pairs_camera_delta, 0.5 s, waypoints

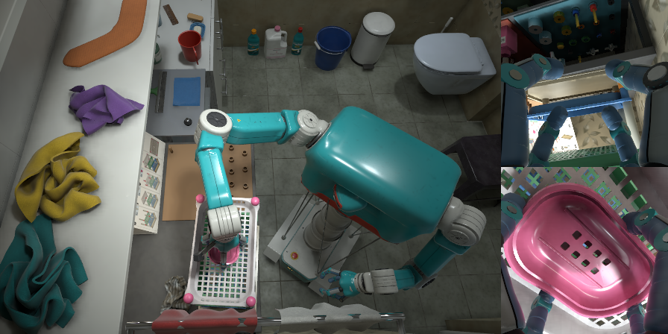R -74 219 931, -7 44 90, 2 -90 44, 118, tips 0 -66 123, 47 0 123, 0 66 123, -44 0 123. L 269 415 1131, -66 31 69, 39 92 -4, 50, tips 0 32 123, 32 0 123, 0 -32 123, -32 0 123. Base. Camera 1316, 1 -42 -91

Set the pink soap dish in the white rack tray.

R: position x=+0 y=+0 z=+0 rotation rx=+0.1 ry=+0.0 rz=+0.0 grip=-9 thumb thumb_x=+0 thumb_y=+5 thumb_z=+4 index index_x=+13 index_y=+0 index_z=+0 middle middle_x=+0 middle_y=+0 middle_z=+2 ring ring_x=-14 ring_y=+0 ring_z=-1 | L: rotation rx=-0.1 ry=+0.0 rz=+0.0 grip=+1 thumb thumb_x=+0 thumb_y=+0 thumb_z=+0 index index_x=+0 index_y=+0 index_z=+0 middle middle_x=+0 middle_y=-1 middle_z=+0 ring ring_x=+1 ring_y=+0 ring_z=+0 | base forward=+0 left=+0 turn_left=+0.0
